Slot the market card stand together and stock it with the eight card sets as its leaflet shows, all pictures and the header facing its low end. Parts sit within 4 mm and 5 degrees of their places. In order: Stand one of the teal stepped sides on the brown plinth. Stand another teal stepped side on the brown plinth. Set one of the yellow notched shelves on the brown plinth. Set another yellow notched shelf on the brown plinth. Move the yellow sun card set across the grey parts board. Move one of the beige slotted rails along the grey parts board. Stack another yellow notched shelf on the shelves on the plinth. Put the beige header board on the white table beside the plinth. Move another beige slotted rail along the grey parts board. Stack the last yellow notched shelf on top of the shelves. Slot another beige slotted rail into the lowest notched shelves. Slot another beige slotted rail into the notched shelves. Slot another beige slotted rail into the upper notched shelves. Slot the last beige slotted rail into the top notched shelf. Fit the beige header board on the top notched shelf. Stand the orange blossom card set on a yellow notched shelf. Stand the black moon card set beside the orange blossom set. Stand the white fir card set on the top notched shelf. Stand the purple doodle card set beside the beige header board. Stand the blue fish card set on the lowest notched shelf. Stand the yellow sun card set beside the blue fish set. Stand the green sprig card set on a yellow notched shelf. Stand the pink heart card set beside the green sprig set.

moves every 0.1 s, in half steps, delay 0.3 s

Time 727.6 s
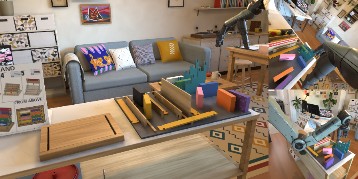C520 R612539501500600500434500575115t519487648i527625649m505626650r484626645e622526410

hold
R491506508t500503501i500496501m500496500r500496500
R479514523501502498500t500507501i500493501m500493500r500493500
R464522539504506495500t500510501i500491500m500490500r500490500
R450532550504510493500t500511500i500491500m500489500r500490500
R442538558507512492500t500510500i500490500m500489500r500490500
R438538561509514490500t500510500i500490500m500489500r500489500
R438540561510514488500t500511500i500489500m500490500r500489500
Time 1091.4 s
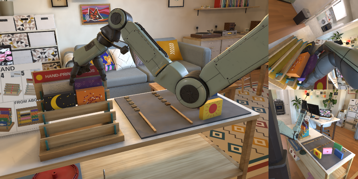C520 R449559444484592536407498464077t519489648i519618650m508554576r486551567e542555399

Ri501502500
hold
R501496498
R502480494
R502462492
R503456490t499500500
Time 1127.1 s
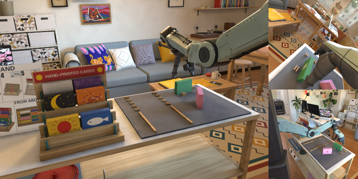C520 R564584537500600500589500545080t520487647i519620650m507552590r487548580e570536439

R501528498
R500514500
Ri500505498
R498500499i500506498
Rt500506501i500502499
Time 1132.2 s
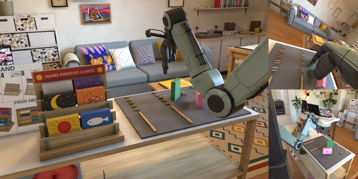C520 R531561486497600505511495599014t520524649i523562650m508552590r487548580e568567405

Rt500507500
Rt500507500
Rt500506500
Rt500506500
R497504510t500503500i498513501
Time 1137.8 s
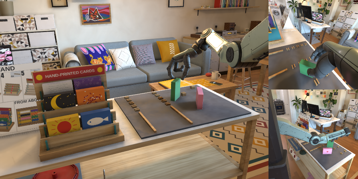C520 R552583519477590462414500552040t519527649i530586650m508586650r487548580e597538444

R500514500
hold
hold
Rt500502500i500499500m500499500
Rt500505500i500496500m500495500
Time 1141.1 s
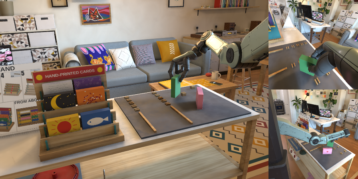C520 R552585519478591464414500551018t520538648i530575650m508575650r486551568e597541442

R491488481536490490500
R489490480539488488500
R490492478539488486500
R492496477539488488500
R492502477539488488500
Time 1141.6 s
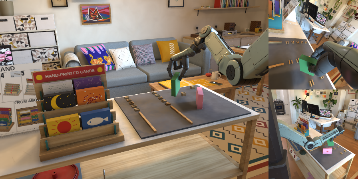C520 R550581516490599495410492542018t520538648i530575650m508575650r486551568e594556428

R493508479541488487500
R493512479541488489500
R492514479541488489500
R493518479541490487500
R495522480541490487500
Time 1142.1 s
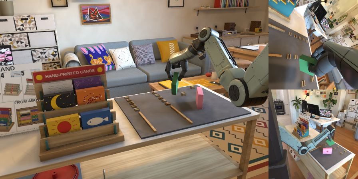C520 R549581512499595530405490529018t520538648i530575650m508575650r486551568e592567415

R497528480539488488500
R497532482541488489500
R496534484541488487500
R498536485541488487500
R498536487538490490500
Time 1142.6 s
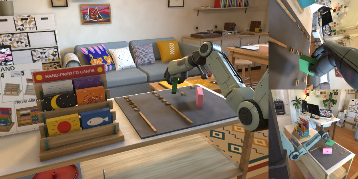C520 R547587508504573568401493513018t520538648i530575650m508575650r486551568e594579390

R499532489531492492500
R500520494521494493500
R501508496
hold
hold
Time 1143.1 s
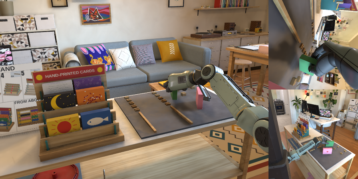C520 R547595505503546589400501503018t520538648i530575650m508575650r486551568e597583375

R500500500502500501500
R500506500504500499500
R501510498506500500500
R501510498
R500510500
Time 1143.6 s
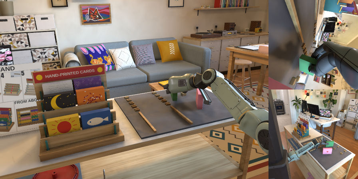C520 R547596505503543590400501502018t520538648i530575650m508575650r486551568e597583374

R500508500
R500506500
Rt501523492m499487494
hold
hold
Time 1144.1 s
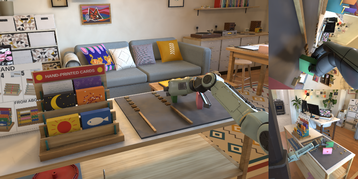C520 R547598505502541591400501502018t520538648i530575650m508575650r486551568e598583373

Rt501512497i499494499m500493498
Rt501500500i501500500m501500500
Rt500499500i500501500m500501500
hold
Rt500500499i499501500m500501500
Rt500499500i500501500m500501500
Rt500496500i500505500m500505500r500500501
Rt500494500i500506500m500506499r500498505
Rt500496500i500504500m500504500r500499506
Rr500499506
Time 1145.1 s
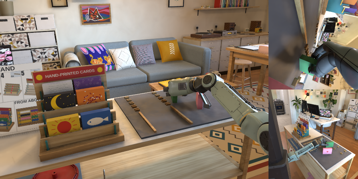C520 R547598505502541591400501502024t520535648i530578650m508577650r486551568e598583373

R500490500r500499506
R500472500r500499505
R500458500r500499504
R500456500
R500466500
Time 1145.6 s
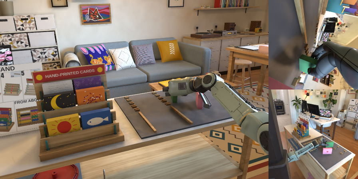C520 R547596505502541591400501502033t519530648i530583650m508582650r487549576e597583373

R500484500
hold
hold
Rt500499501i500502501m500499499
Rt500490502i499512503m499490493
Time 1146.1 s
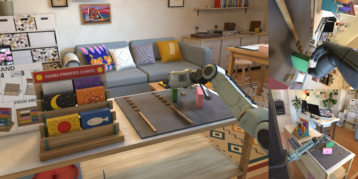C520 R547588505502541591400501502033t519530648i530583650m508582650r487548579e597583375

Rt500477502i496523502m498477474
Rt500464500i492533499m499472454
Rt501471498i493526497m501483452
Rt500479497i493518496m501494469
Rm501500487
Rm500500496
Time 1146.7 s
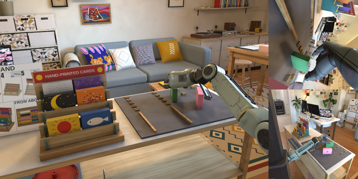C520 R547588505502541591400501502069t519496650i523617651m507552604r487548579e597583375

Rm500500498
R499496502496504505500
R498492506487512515500
R499490510479520523500
R499488512473526528500
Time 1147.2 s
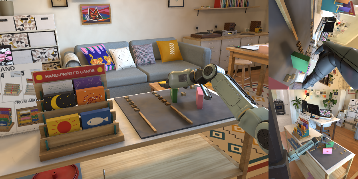C520 R547588505503542591400499503082t519487647i519625648m508552590r487548579e597583375

R497488512471530529500
R497488512471534527500
R497488512472536525500
R497488512472538523500
R497490512473542521500
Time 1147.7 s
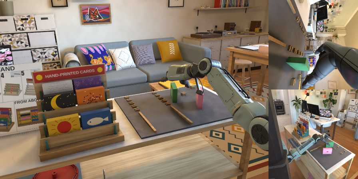C520 R546586508511565575408479532082t519487647i519625648m508552590r487548579e594581381

R499490512475544520500
R497492510477544516500
R497492510477544514500
R497492512478546510500
R496492513479548507500
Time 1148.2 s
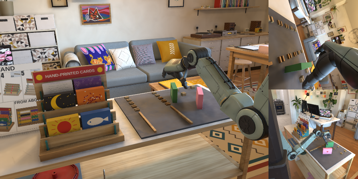C520 R546584510521584549433476571082t519487647i519625648m508552590r487548579e588578391

R496492513480550503500
R496492513479550500500
R496492515482548499500
R497490516483548495500
R497498512487538494500
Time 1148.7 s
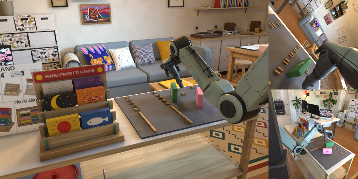C520 R546583512532593518475490596082t519487647i519625648m508552590r487548579e576569406

R498510508493522496500
R499516502497508497500
hold
hold
hold
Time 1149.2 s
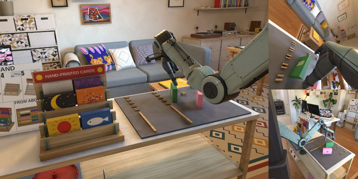C520 R546584514537593499504500600082t519487647i519625648m508552590r487548579e568560415

R500500500500500500500
R502512501
R502532501
R502542501
R500536500
R500522500
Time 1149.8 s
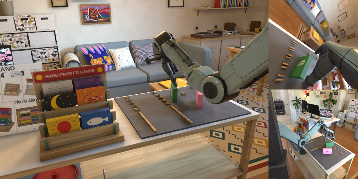C520 R546586514538593499504500600082t519487647i519625648m508552590r487548579e569561415

hold
hold
Rt500506501i500499500
R500500500t500509501i500496501
Rt500508501i500494501
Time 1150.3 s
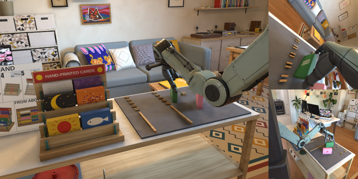C520 R546593514538593499504500600082t519487647i519625648m508552590r487548579e569562413

Rt500501500i500492501
Rt500502500i500496501
Rt500513502i500489503m500500498r500500499
Rt501526502i501479503m500500496r500500496
Rt501532502i502471503
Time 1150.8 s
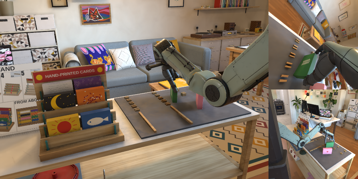C520 R546593514538593499504500600073t520493648i519618649m508552590r487548579e569562413

Rm500500496r500500496
Ri501472502m500500496r500500497
Rr500500497
Rm501500496r500501497
hold
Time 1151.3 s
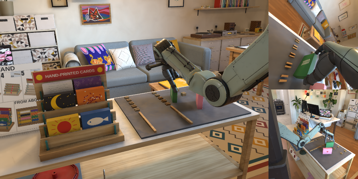C520 R546593514538593499504500600070t520496649i520617650m508552584r487549574e569562413

R500498500m500500496r500501497
R500490500
R500478500m500501497r500501497
R500464500
R501456498
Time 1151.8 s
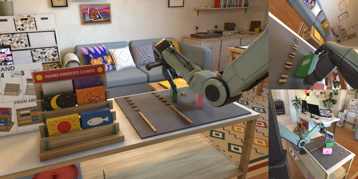C520 R546593514538593498504500600070t520496649i520617650m508552579r487550570e569562413

R500458500m500501499r500501499
R500468500
R500482500
hold
hold
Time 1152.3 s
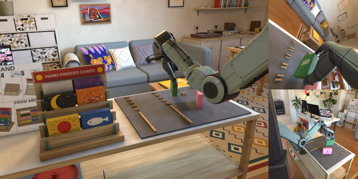C520 R546582515537593499504500600071t520496649i520617650m508554576r487551567e568560416

R493478490499496502500
R481458478497488503500
R467450457496480505500
R458450438496474507500
R453452424494468507500
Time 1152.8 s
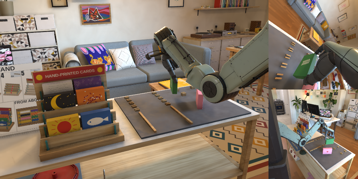C520 R544577512536593500500501600071t520496649i520617650m508554576r487551567e567560416

R454458416493464508500
R454464414495460509500
R455468410495458509500
R455468410499454510500
R453470411503452511500
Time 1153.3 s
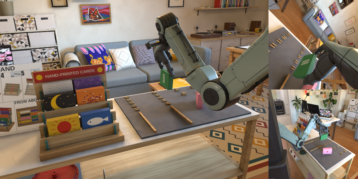C520 R533566494529595506471502596070t520496649i520617650m508554576r487551567e566563410

R450472415503450511500
R446472420504448509500
R442472427504448507500
R436474434503448505500
R428474440503448503500
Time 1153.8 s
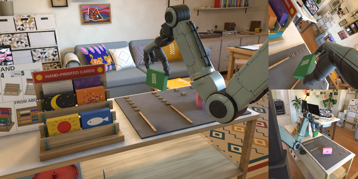C520 R517556468513597521428494569070t520496649i520617650m508554576r487551567e568570399

R422470444505448504500
R416470451506448502500
R411472455506450500500
R408472459505452497500
R407472461506454495500
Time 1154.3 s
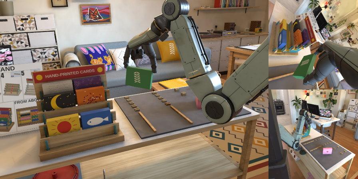C520 R496548452498595530404490525070t520496649i520617650m508554576r487551567e561567399

R408474459506458493500
R408476457506460493500
R410482453506464495500
R413494448506468495500
R434528456505476497500t501531501i501473502
